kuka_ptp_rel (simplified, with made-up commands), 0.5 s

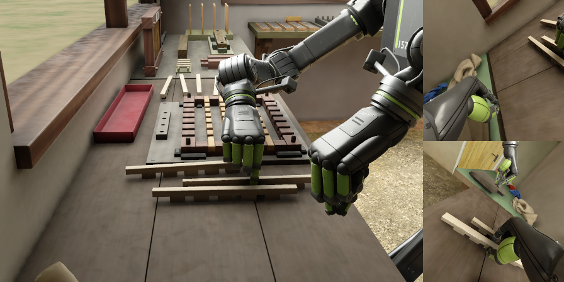R joints 54 12 -59 84 72 -59 -27, 479 108 10, 3 21 -98, 16 96 21, 2, tips 15 33 124, 16 57 125, 6 44 72, -10 40 64, -21 39 58. L joints 98 84 -102 121 64 -58 46, 444 358 85, -1 -1 -100, -100 -1 1, 0, tips 14 -38 123, 19 -49 125, 6 -44 68, -10 -41 60, -21 -40 55. Torso joints 372. Base. Camera 706 836 378, -19 -91 -36, -98 20 -1

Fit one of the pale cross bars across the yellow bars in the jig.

R: PTP_REL {A1 4.93, A2 3.58, A3 2.03, A4 6.14, A5 3.42, A6 -4.94, A7 5.03}
R: GRIP(0.0)
R: SET_thumb({thumb_x 0.5, thumb_y 1.1, thumb_z -0.2})
R: SET_middle({middle_x 0.1, middle_y 0.3, middle_z -5.3})
R: SET_ring({ring_x 0.2, ring_y -0.3, ring_z -5.3})
R: SET_little({little_x 0.1, little_y 0.1, little_z -3.4})
L: PTP_REL {A1 0.10, A2 -0.01, A3 0.07, A4 0.08, A5 0.07, A6 -0.17, A7 0.02}
